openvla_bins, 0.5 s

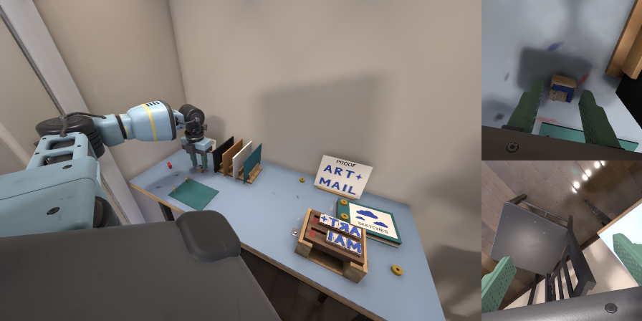R 323 167 -15, 0 82 57, -54 -48 69, 110. L -169 17 710, 0 82 57, 89 26 -37, 41. Base. Head 57 35. Camera 453, 0 -82 -57

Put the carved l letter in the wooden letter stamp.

128 128 128 128 128 128 255 128 129 129 128 128 128 82 128 128 128 128 128
